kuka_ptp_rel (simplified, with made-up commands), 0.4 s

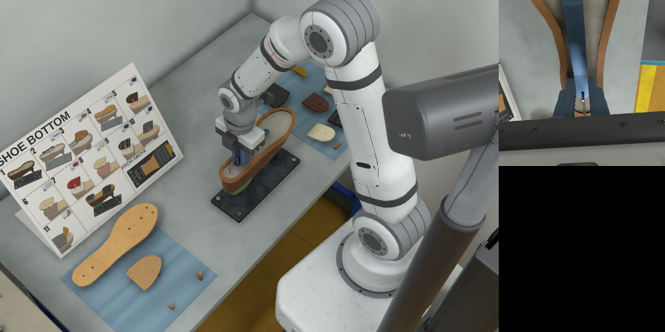R joints -4 22 128 -1 30 86, 460 25 170, -1 -1 -100, -99 -13 1, 16. Torso joints 531. Base. Camera -173 576 1272, 44 -40 -80, -67 -74 1

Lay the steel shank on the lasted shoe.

PTP_REL {A1 0.09, A2 1.12, A3 0.17, A4 0.00, A5 -1.30, A6 -0.08}
GRIP(8.5)
